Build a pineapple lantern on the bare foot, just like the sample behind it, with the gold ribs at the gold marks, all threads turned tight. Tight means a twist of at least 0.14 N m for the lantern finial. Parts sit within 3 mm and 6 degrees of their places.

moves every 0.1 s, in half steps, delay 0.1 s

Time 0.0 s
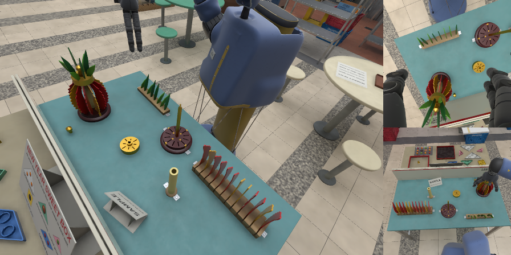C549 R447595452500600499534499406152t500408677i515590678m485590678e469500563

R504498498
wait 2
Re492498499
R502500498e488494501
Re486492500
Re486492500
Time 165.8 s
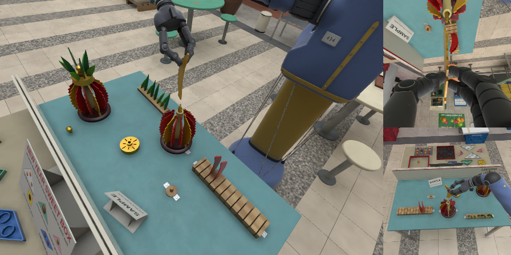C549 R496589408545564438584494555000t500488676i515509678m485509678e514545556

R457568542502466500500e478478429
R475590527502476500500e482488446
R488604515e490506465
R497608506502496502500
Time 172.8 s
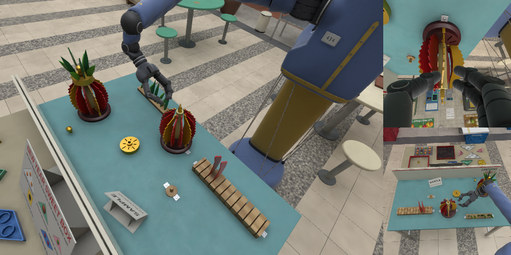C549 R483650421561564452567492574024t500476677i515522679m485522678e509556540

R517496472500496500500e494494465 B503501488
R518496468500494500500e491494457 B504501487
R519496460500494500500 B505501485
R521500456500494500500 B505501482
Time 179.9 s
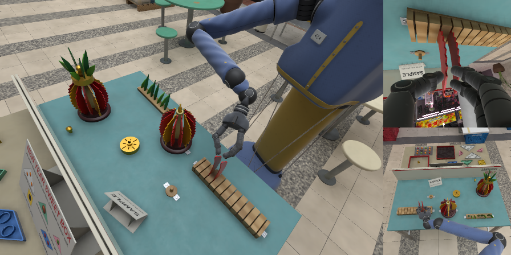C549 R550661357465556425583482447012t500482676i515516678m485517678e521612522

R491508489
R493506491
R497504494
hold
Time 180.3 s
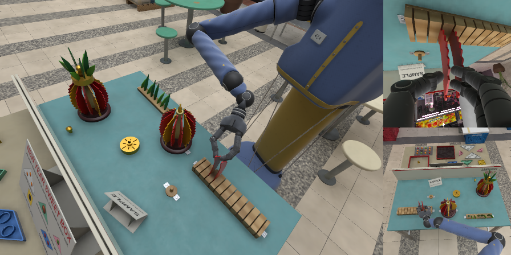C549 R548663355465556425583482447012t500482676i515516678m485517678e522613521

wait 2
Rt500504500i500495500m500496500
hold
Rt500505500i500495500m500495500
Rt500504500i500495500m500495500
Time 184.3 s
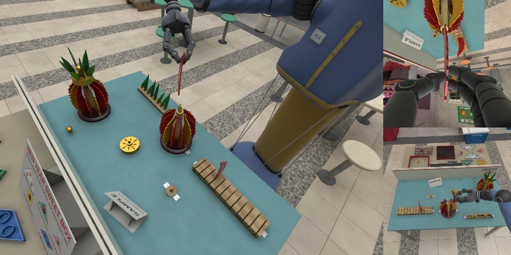C549 R499598421526559423596494527000t500488676i515509678m485510678e528587574

R502608500
R504608500
R504606498
R504602496
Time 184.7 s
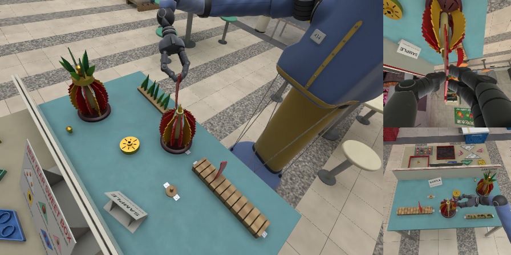C549 R498622422528559424595493530000t500488676i515509678m485510678e532596577

R505594492
R506580485
R506568479
R506558479
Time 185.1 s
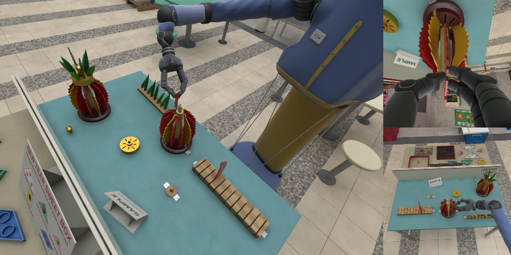C549 R498643420528559424595493529000t500488676i515509678m485510678e535604576

R506542485
R505520491
hold
hold
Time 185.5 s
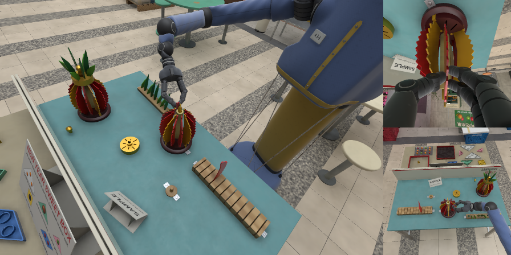C549 R499653417527559424595493529000t500488676i515509678m485510678e536609574

R504496500
hold
hold
R504496498
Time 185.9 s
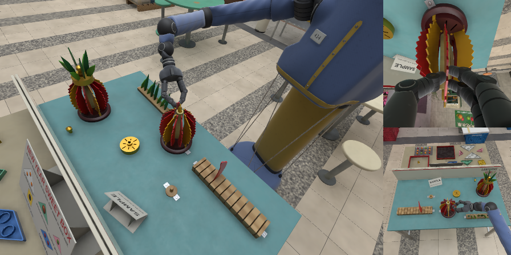C549 R499653417527559424595493529000t500488676i515509678m485510678e536608574

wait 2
R506500503
R508504505500498500500
R508504505
R504502500
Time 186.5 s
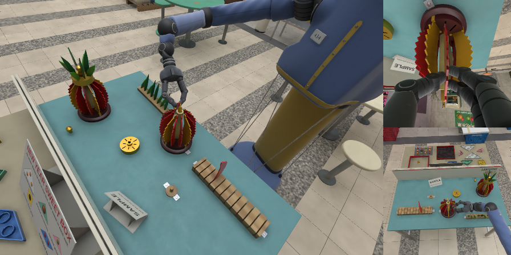C549 R500653418528559424595493530000t500488676i515509678m485510678e536609574

R502502498
R502502498
R504502498
R504502498
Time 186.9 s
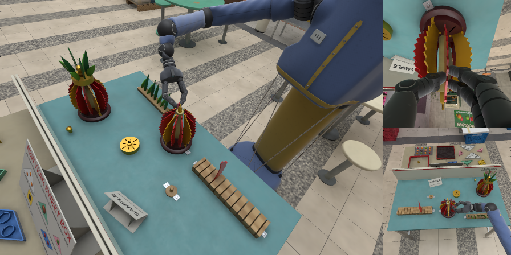C549 R500655418528559424595493530000t500488676i515509678m485510678e537609574

R502502500
R502502500
hold
hold
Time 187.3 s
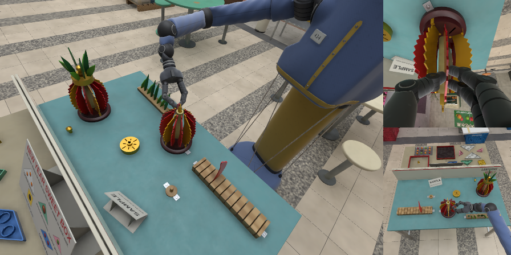C549 R500656418528559424595493530000t500488676i515509678m485510678e537609574

hold
R502504496
R502510496502500498500
R500512496
R500510496504500498500
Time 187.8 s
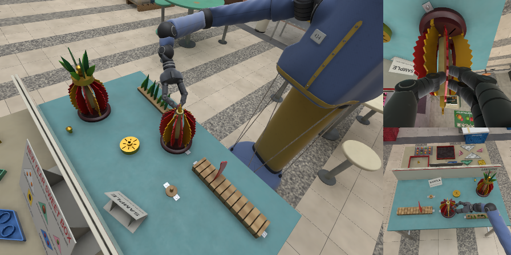C549 R500657418528559425595492530000t500488676i515509678m485510678e536610573

R502510496
R502506498
hold
hold
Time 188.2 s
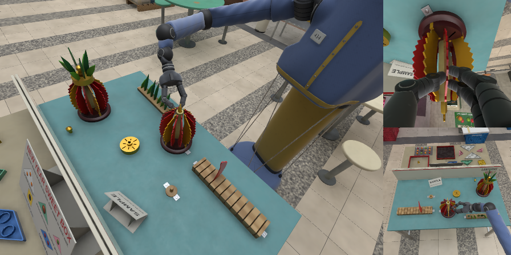C549 R499660417529560426595491530000t500488676i515509678m485510678e536610572

R504498498
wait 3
Rt500496500i500504500m500504500
Rt500494500
hold
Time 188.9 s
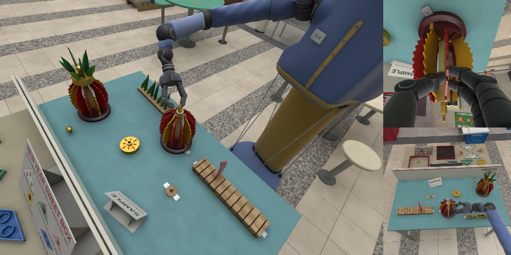C549 R500660417529560426595491530002t500486676i515511678m485511677e536610572

Rt500497500i500504500m500504500
Rt500501500i500502500m500502500
hold
hold
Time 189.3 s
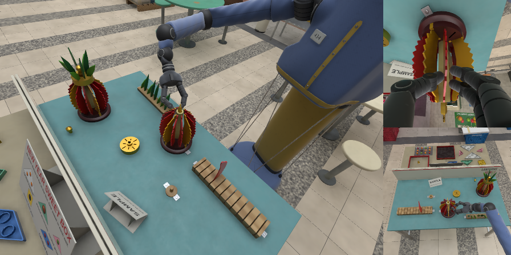C549 R500660417529560426595491530009t500483676i515514678m485515677e536611572

hold
hold
R498484516t500498500i500502500m500502500
R494466532
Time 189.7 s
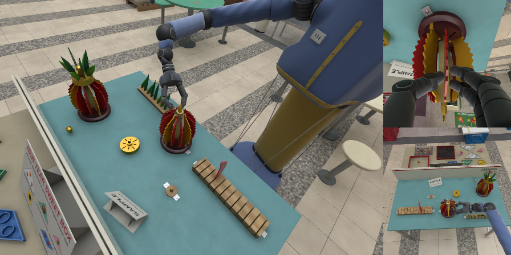C549 R499659418529560426595491530009t500484676i515515678m485515677e536610573

R496436532
R502414516
R513398493500506500500
R529394471500512500500
